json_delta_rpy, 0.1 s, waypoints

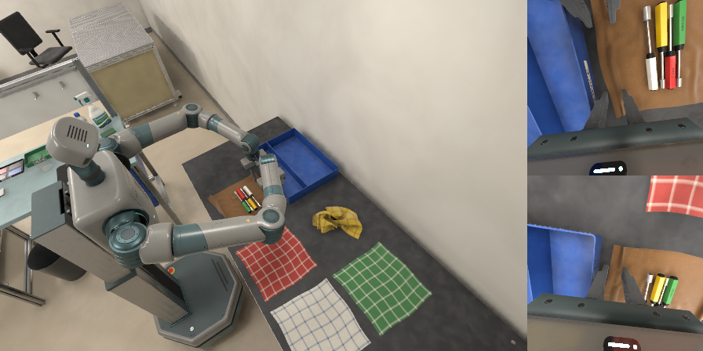R 638 -67 24, 0 0 -100, -100 -1 0, 32. L 633 88 24, 0 0 -100, -100 0 0, 32. Base. Camera 322 -797 1150, 23 60 -77, 85 -50 -13

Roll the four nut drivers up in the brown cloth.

{"right": {"position": {"x": 0.1, "y": -0.2, "z": -8.1}, "rotation": {"roll": -0.3, "pitch": -0.2, "yaw": -0.1}}, "left": {"position": {"x": -0.1, "y": 0.8, "z": -7.1}, "rotation": {"roll": -0.2, "pitch": 0.3, "yaw": 0.3}}, "base": {"forward": 0.0, "left": 0.3, "turn_left": 0.0}}
